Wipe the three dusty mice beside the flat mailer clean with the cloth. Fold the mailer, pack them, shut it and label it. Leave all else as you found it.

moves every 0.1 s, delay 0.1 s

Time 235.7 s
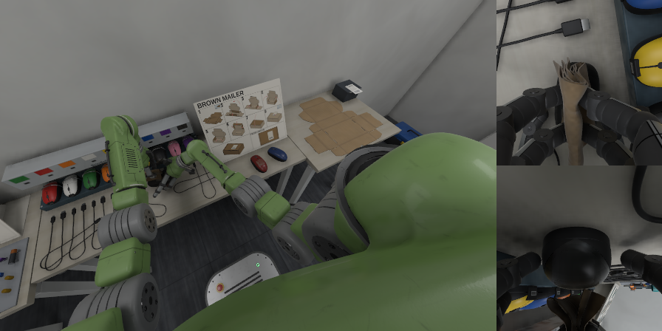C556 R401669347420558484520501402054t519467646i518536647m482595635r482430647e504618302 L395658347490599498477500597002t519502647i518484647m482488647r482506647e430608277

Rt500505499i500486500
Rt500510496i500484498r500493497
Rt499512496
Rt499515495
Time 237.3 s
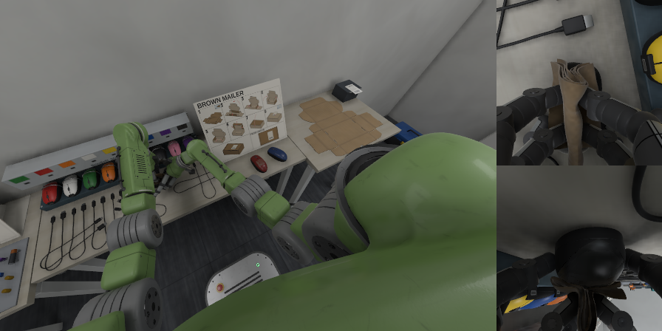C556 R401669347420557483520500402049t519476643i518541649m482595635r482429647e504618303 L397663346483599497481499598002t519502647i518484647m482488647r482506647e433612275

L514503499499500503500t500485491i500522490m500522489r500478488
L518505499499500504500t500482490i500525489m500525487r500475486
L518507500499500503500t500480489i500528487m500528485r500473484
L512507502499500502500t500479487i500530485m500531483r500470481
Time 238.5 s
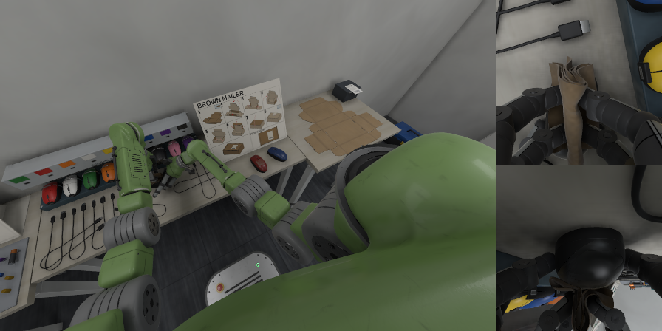C556 R401669347420557484520500402049t519476643i518541649m482595635r482429647e504618303 L392664346487599498481499598002t519501647i518484646m482488646r482506647e430611276

L498499494500500500500
L510498496500500502500
L518499499499500504500
L522501502499500505500t500479488i500530485m500531484r500470482
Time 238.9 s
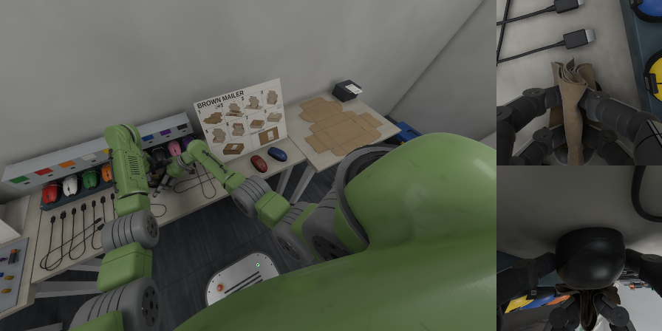C556 R401669347420557484520500402049t519476643i518541649m482595635r482429647e504618303 L395663344485599498481499598002t519501647i518484646m482488646r482506647e432612274

L523504503499499505500t500477485i500533482m500533481r500468479
L521507503499499505500
L518509502499500504500
L512508502
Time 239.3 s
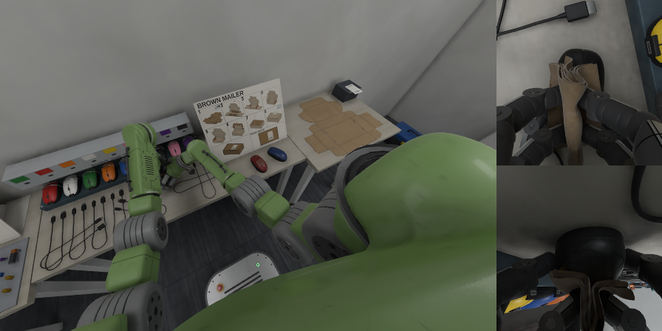C556 R401669347420557483520500402049t519476643i518541649m482595635r482429647e504618303 L402664346478598497481499598002t519501647i518484646m482488646r482506647e436614275

L505506503
L497504503500499499500
L488502500500499497500
L480500498500499497500
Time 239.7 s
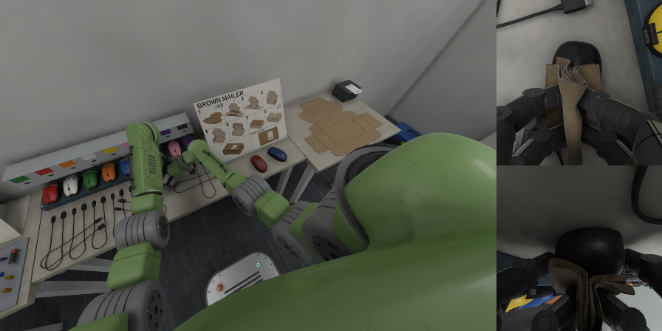C556 R401669347419556483521500402049t519476644i518541649m482595635r482429647e504618303 L401664347481598497482499598002t519501647i518484646m482488646r482506647e435613276

L475501496501499496500
R501500501 L476502495501499496500
L478503495501500496500
L487502495
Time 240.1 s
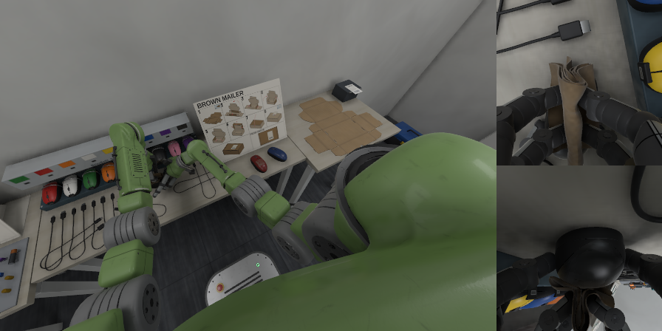C556 R401669347420557484520500402049t519476643i518541649m482595635r482429647e504618303 L392664346487599498481500598002t519501647i518484646m482488646r482506647e430611276

L498499494
L510499496500499502500
L517500499499499504500
L521502503499500505500t500479487i500530485m500531483r500470482
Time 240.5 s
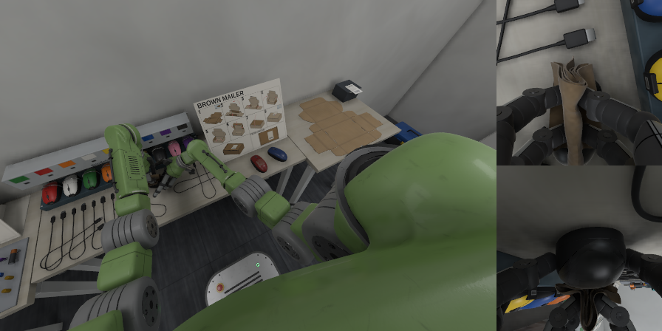C556 R401669347420557484520500402049t519476643i518541649m482595635r482429647e504618303 L395664344485599498481499598002t519501647i518484646m482488646r482506647e431612275

L523504505499500505500t500477485i500533482m500533481r500468479
L521507505499500505500
L517509503499500504500
L507507500
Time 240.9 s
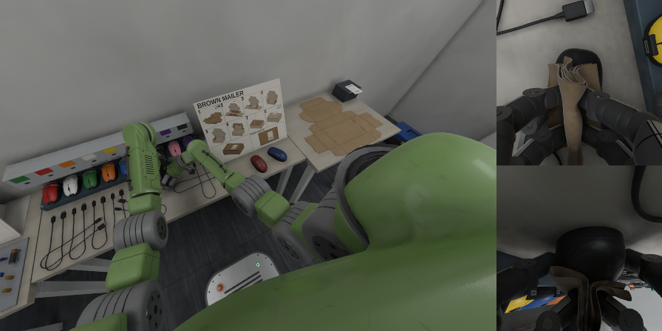C556 R401669347420557483520500402049t519476643i518541649m482595635r482429647e504618303 L402664347478598497481499598002t519501647i518484646m482488646r482506646e436613275

L496504498500500498500
L492503497
L493503497500499499500
hold
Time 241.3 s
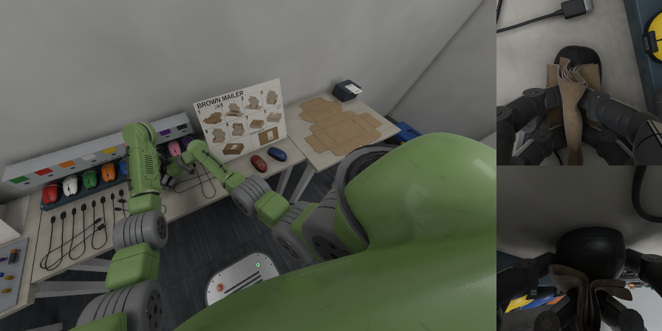C556 R401669347419557483520500402049t519476643i518541649m482595635r482429647e504618303 L400664346481598497481499598002t519501647i518484646m482488646r482506646e435613275

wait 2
Rt500483501i500511499r500501499
Rt500471501i500517499
Rt500468501i500520498r500500498
Rt500489500i500508500
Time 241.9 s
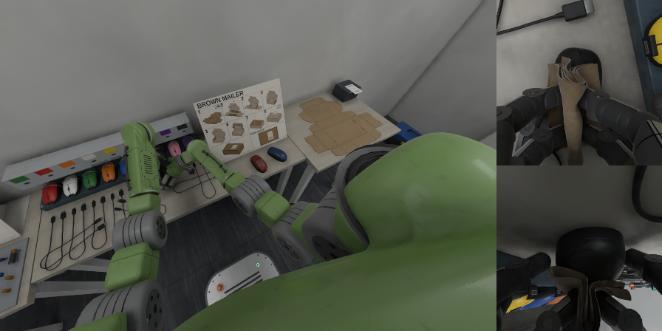C556 R401669347420557484520500402081t519456645i518552648m482595635r482432647e504618303 L400664346481598497481499598002t519501647i518484646m482488646r482506646e435613275

Rt500508500i500495501r500494498
Rt500514500i500490501r500491498
Rt500510500r500494499
Rt500505500
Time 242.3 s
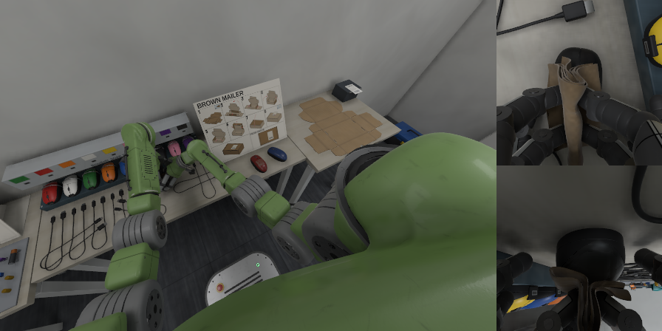C556 R401669347420557484520501402076t519459645i518551649m482595635r482431647e504618303 L400664346481598497481499598002t519501647i518484646m482488646r482506646e435613275

Ri500498500r500494499
Rr500494499
Rr500493498
Rr500493497
R502498500r500492496 L498500498
R509489500500502497500 L493485497
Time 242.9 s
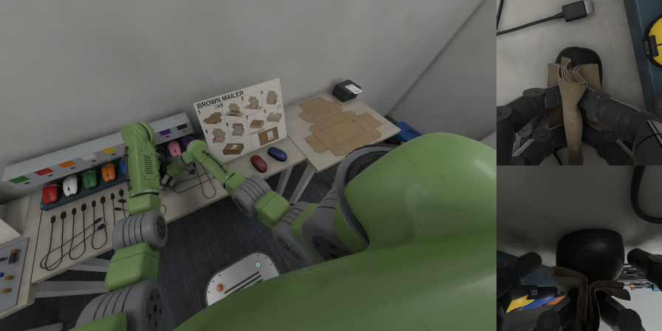C556 R401669347420557484520501402071t519462645i518548648m482595635r482430647e504618302 L400664346481598497481499598002t519501647i518484646m482488646r482506647e435613275

R518478500500503494500r500492495 L487468493500500500500
R524471499501503491500 L483459484501500498500
R524468498502502487500t500498501r500500499 L482462472500500496500
R520471498503501481500t500496501i500500499r500505503 L482467465500500494500
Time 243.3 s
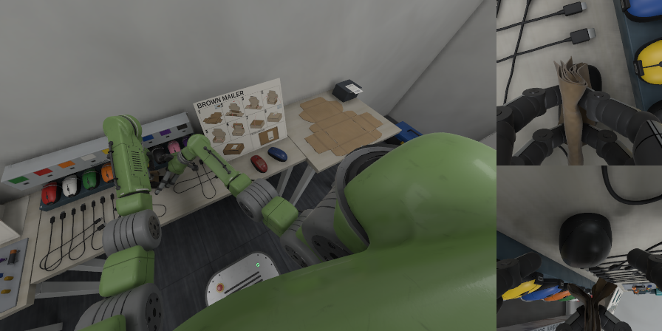C556 R410660347427567488516500401071t519461645i518548648m482595635r482423643e509616298 L394650340483599498481499598002t519501647i518484646m482488646r482506647e432608271

R514476500503500479500t500496501i500501499 L483472465500500494500
R507485501502500485500i500501499r500505503 L488483477500500496500
R503493501501500493500i500501499
Lt500479488i500530485m500530484r500471482
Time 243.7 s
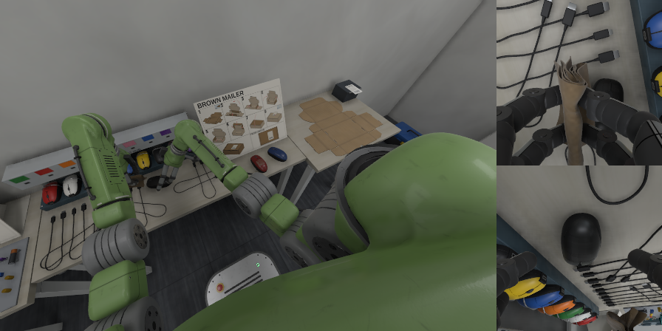C556 R414654348442581491515500401075t519458646i518549647m482595635r482429646e506609300 L389643331489599499481499598002t519501647i518484646m482488646r482506647e429605266

Lt500486492i500521491m500521490r500480489
Lt500488494i500517494m500517493r500484492
R501499498
R501499497 L501499498t500488494
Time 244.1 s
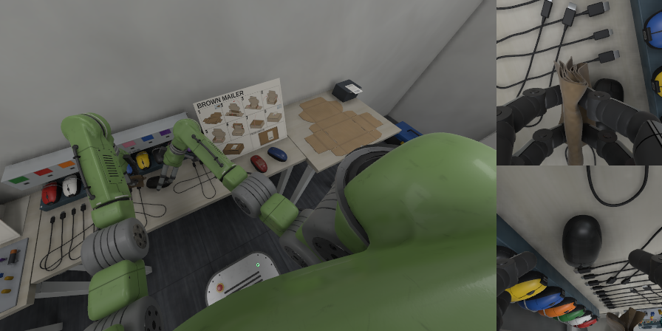C556 R414654347442581490516500401076t519458646i518549647m482595635r482429647e505609299 L389643331489599498481500598002t519502647i518484647m482488647r482506647e429605266

Rt499499500
L501499499
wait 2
R517499498500513500500 L513499509500512500500
R532500496500526500500 L524498518500525500500
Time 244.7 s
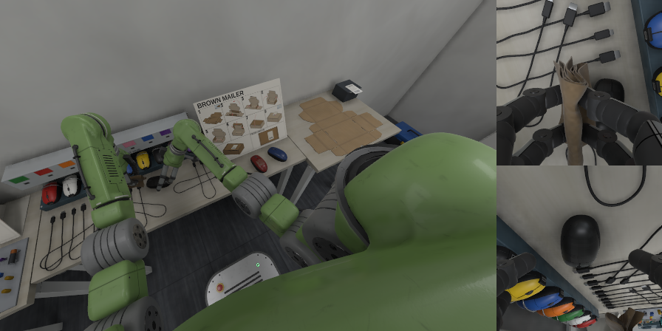C556 R415653347442581491515500401076t518457646i518549647m482595635r482429647e508610297 L390643331489599498482500598002t519502647i518484647m482488647r482506647e430604266

R541500494500532500500 L531497523500532500500
R541498495500532500500 L531497523501532500500t500486493i500520492m500521491r500480490
R539499496500532500500 L530498524501532500500t500484491i500523490m500524489r500477488
R538501497500532500500 L529499524501532500500t500486493i500520492m500521491r500480490
